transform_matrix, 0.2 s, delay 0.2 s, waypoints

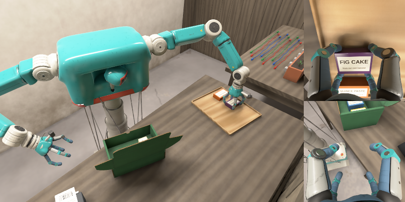R 297 -295 871, 18 69 -71, 57 -65 -49, 91, tips 0 -52 123, 53 0 123, 0 53 123, -53 0 123. L 278 685 804, 2 1 -100, 84 -55 1, 79, tips 0 49 124, 46 0 123, 0 -43 123, -41 0 123. Base. Camera 954 -121 1676, -69 27 -67, 38 92 -2
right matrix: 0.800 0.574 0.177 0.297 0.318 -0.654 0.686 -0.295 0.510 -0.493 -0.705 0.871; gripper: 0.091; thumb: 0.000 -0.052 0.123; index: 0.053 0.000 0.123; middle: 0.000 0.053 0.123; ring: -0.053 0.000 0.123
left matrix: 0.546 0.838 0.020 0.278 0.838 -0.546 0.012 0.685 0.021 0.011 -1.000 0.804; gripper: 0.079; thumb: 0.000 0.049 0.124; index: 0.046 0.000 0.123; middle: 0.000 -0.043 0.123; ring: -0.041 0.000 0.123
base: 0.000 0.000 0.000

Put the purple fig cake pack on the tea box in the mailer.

right matrix: 0.799 0.576 0.174 0.297 0.322 -0.654 0.684 -0.295 0.508 -0.491 -0.708 0.871
left matrix: 0.553 0.833 0.021 0.278 0.833 -0.553 0.016 0.685 0.025 0.008 -1.000 0.824; gripper: 0.064; thumb: 0.000 0.036 0.122; index: 0.021 0.000 0.118; middle: 0.000 -0.019 0.118; ring: -0.020 0.000 0.118
base: -0.001 0.000 0.001
